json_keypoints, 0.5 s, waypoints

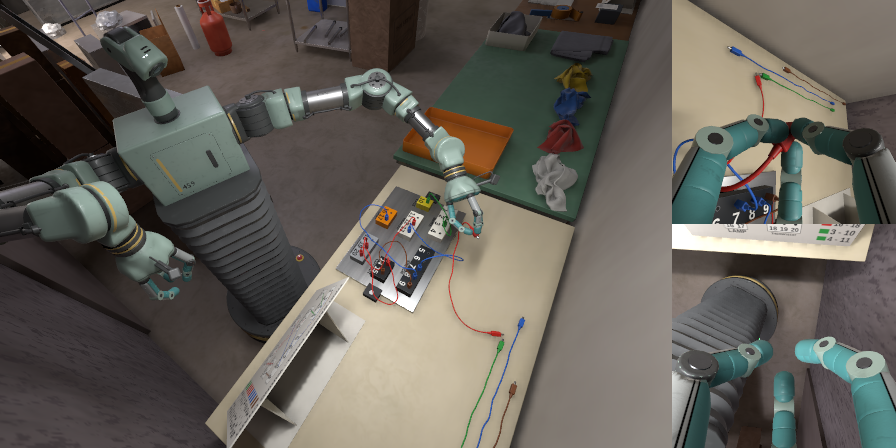R 436 -120 401, 0 0 -100, 0 -100 0, 23, tips 0 -19 146, 17 9 147, -17 10 147. L 604 595 229, 84 -21 -50, 49 -12 87, 9, tips 0 15 147, 10 1 142, -13 0 144. Base. Camera 872 88 947, -56 22 -80, 49 87 -10
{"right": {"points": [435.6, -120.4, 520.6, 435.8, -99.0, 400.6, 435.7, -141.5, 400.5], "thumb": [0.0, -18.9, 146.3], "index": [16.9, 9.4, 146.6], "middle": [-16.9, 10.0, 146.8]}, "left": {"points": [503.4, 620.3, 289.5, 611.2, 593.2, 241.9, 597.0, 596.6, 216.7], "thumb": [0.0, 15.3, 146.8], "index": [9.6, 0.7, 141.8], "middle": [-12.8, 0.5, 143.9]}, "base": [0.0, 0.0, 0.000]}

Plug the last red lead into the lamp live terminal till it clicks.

{"right": {"points": [436.4, -119.8, 520.4, 436.6, -98.2, 400.4, 436.5, -140.9, 400.3], "thumb": [0.0, -19.0, 146.3], "index": [17.0, 9.4, 146.5], "middle": [-16.6, 9.8, 146.7]}, "left": {"points": [504.3, 620.6, 289.0, 609.8, 594.1, 237.4, 600.1, 596.4, 220.1], "thumb": [0.0, 15.0, 146.7], "index": [-5.2, 1.8, 134.2], "middle": [4.3, 1.3, 135.1]}, "base": [-15.6, -17.3, 0.106]}
